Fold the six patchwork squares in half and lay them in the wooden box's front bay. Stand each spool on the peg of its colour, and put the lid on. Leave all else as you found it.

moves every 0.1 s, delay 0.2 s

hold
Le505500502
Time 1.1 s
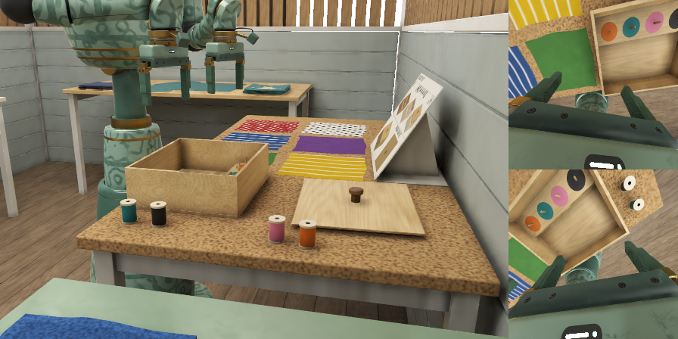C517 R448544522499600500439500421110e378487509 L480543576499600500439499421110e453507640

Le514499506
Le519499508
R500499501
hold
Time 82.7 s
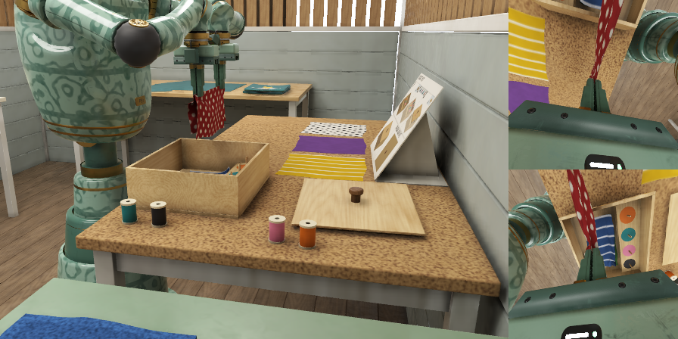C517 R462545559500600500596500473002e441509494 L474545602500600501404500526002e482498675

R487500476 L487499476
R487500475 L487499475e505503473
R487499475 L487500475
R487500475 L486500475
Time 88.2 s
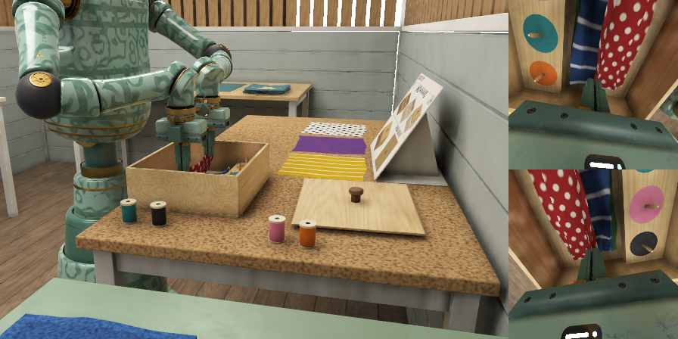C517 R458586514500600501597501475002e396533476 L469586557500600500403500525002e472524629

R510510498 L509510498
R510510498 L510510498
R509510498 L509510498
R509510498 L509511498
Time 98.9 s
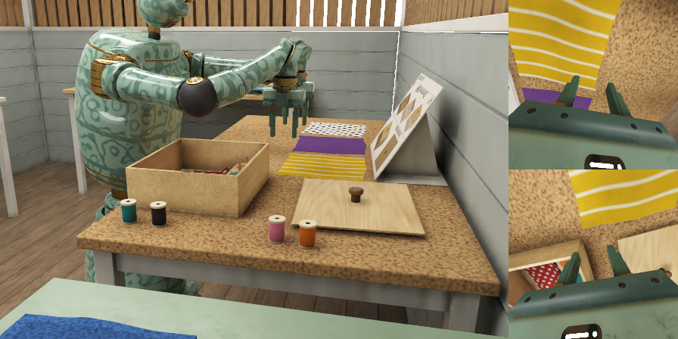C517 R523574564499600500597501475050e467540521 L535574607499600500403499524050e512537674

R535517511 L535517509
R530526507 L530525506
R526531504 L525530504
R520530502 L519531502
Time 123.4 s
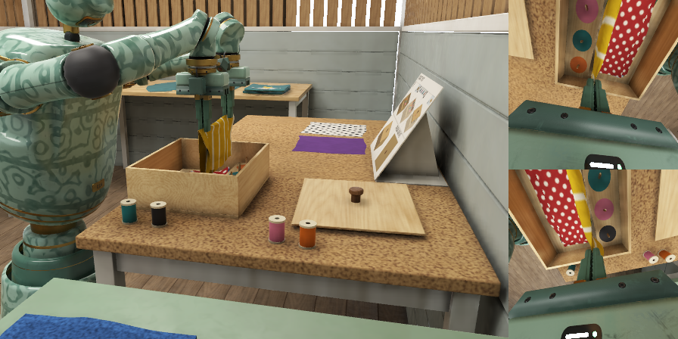C517 R472558510500600500597500475002e429519454 L483558553500600500403500525002e473521623

hold
L500499500
hold
R500500500 L499500501
R499502500 L498502501
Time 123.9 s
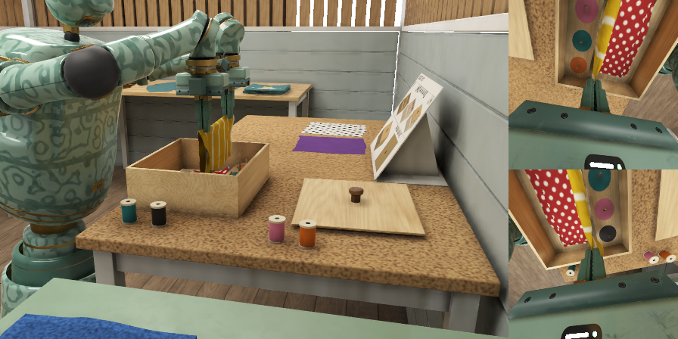C517 R472558510500600500597500475002e429520454 L483558553500600500403500526002e473521623

R498505501 L498505501
R497509501 L498509501500499500500e501511501
R496512501501501501500 L496513501
R495513502e501514498 L495514501
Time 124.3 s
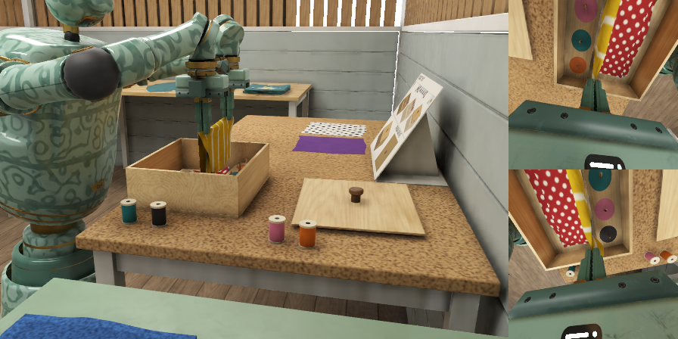C517 R471560510500600500597500475002e429520454 L483560553500600500403500525002e473522623

R494514502500500500500 L493513501
R493513502 L493513502
R492512502 L492512503
R491512502 L491512502
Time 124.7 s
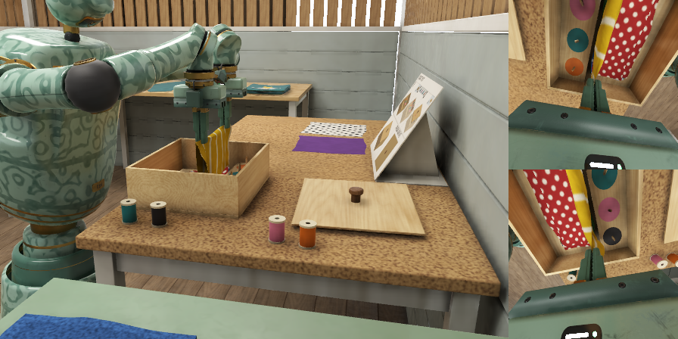C517 R469566511500600500597500475002e430525453 L481566554500600500403500525002e473527624

R490512502 L491512502
R490511502 L491512502
R490511502 L490511502
R490511502 L490511503
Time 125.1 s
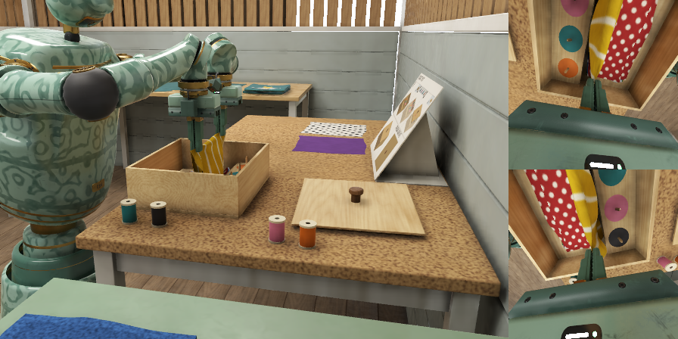C517 R466571512500600500597500475002e429529452 L477571555500600500403500525002e473531626

R490511503 L490511503
R490511503 L489511502
R490511502 L490511502
R489510502 L490510502
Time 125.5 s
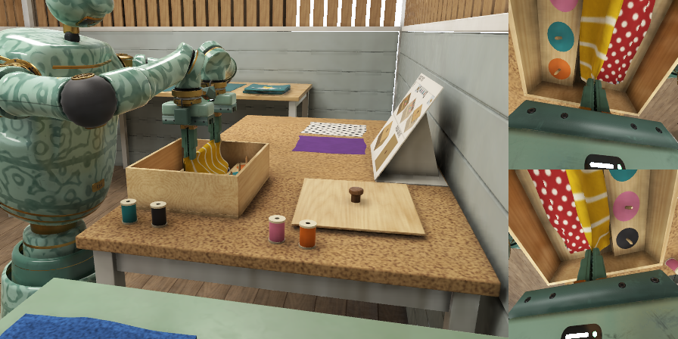C517 R462576513500600500597500475002e428532451 L473576556500600500403500525002e473534627

R489510503 L489510503
R489510503 L488510503
R489510503 L489510503
R489510503 L489510502
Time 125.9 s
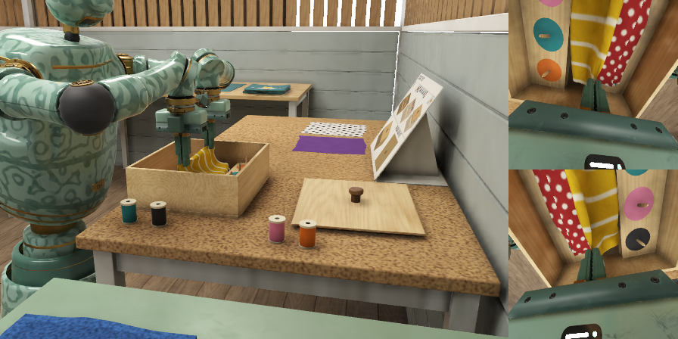C517 R458580514500600500597500475002e427534450 L469580557500600500403500525002e473537628

R488510503 L489510503
R488510502 L489510503e498511502
R489509502 L489510503
R489509503 L488510502
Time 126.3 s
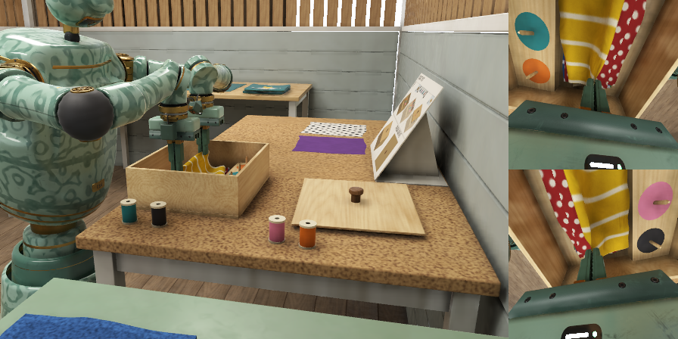C517 R453585515500600500597500475002e427537449 L465585558500600500403500525002e472539629

R489510503e499512500 L488510502
R489510503e498512499 L488509502
R488510503 L489509503
R488509503 L489509503
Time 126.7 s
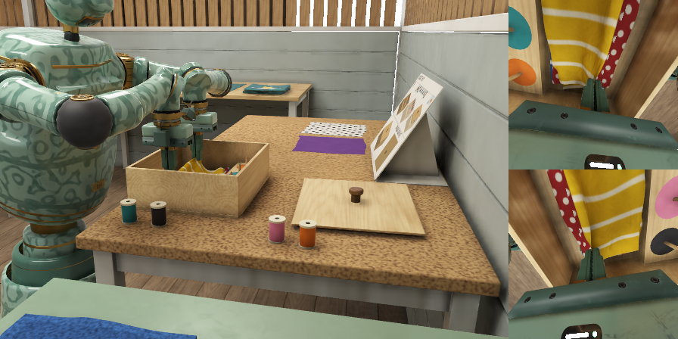C517 R449589516500600500597500475002e426540449 L460589559500600500403500525002e472543630

R489509503 L489510503
R490508502501500500500 L490509502
R491507502 L491507502
R493505502 L493505501
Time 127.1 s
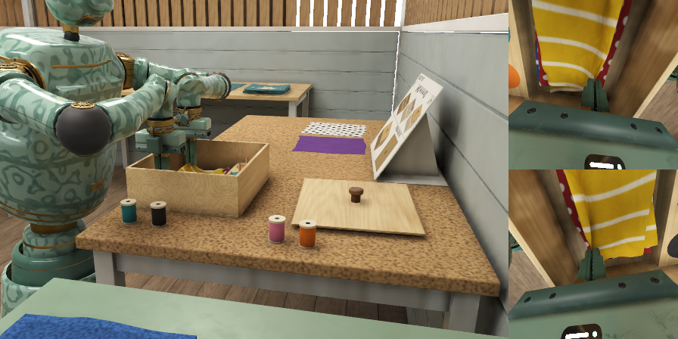C517 R444593518500600500597500474002e425544449 L456593560500600500403500525002e471546631

R496503501 L495503501
R498501501
hold
hold
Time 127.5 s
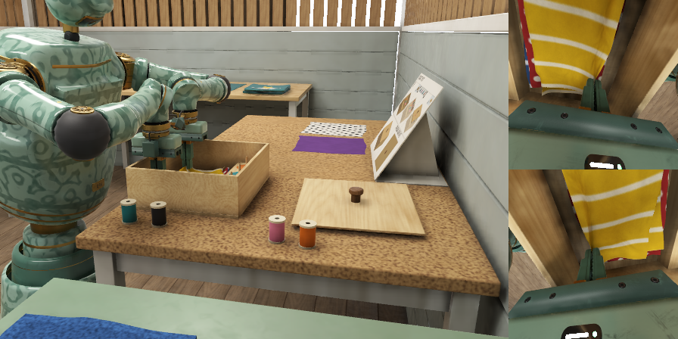C517 R442595518500600501597500474002e425546448 L453595561500600500403500525002e471548631

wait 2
R500500500500499500500
R501500499 L500500500500499500500
R503500499500498500500 L500500501500498500500
R504500499499497500500 L499500501500497500500
R504500499499497500500 L499500500500497499500
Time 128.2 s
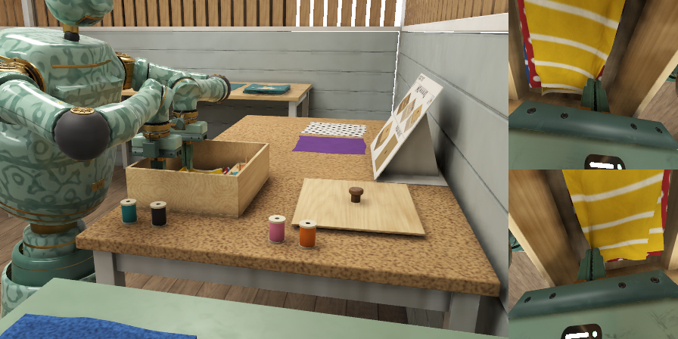C517 R442595518500600501597500476002e425546448 L453596561500600500403500524002e471548631

R504500499500497500500 L499500500500497499500
R504501499500497500500 L499500500500497500500
R504501499500497499500 L500500500500497500500
R504500500500497499500 L500500501500497500500
